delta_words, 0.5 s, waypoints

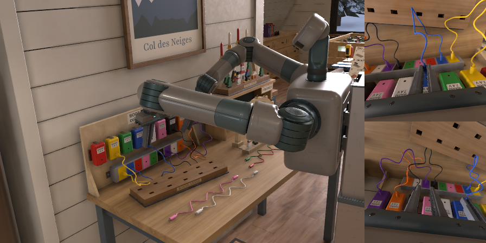R -11 586 1616, -37 87 33, -67 0 -74, 26. L -191 624 1539, -19 97 18, -67 0 -75, 11. Base. Camera 784, -2 32 95, 100 5 0

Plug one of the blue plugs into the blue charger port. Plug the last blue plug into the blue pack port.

R near 1 tipaway 0 L left 3 down 2 away 3 tipaway 0 close 10 B500500500
